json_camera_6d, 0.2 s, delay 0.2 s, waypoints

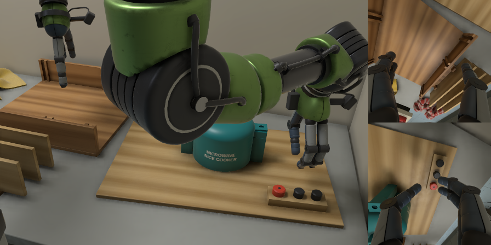R 235 64 731, -2 91 42, 16 42 -89, 33, tips 0 -25 145, 12 24 146, -12 25 147. L -288 -137 886, -1 81 59, 18 58 -79, 126, tips 0 75 145, 12 -74 147, -12 -74 147. Base. Camera 1340, 3 -85 -52
{"right": {"position": [0.235, 0.064, 0.731], "rotation": [0.987, -0.048, 0.151, 0.157, 0.421, -0.894], "gripper": 0.033, "thumb": [0.000, -0.025, 0.145], "index": [0.012, 0.024, 0.146], "middle": [-0.012, 0.025, 0.147]}, "left": {"position": [-0.288, -0.137, 0.886], "rotation": [0.983, -0.097, 0.155, 0.183, 0.580, -0.794], "gripper": 0.126, "thumb": [0.000, 0.075, 0.145], "index": [0.012, -0.074, 0.147], "middle": [-0.012, -0.074, 0.147]}, "base": [0.000, 0.000, 0.000]}

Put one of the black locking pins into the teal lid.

{"right": {"position": [0.269, 0.112, 0.721], "rotation": [0.989, -0.040, 0.142, 0.146, 0.414, -0.899], "gripper": 0.033, "thumb": [0.000, -0.026, 0.145], "index": [0.012, 0.024, 0.146], "middle": [-0.012, 0.024, 0.147]}, "left": {"position": [-0.288, -0.137, 0.885], "rotation": [0.983, -0.096, 0.155, 0.182, 0.581, -0.793], "gripper": 0.126, "thumb": [0.000, 0.075, 0.145], "index": [0.012, -0.074, 0.147], "middle": [-0.012, -0.074, 0.147]}, "base": [0.000, 0.000, 0.000]}
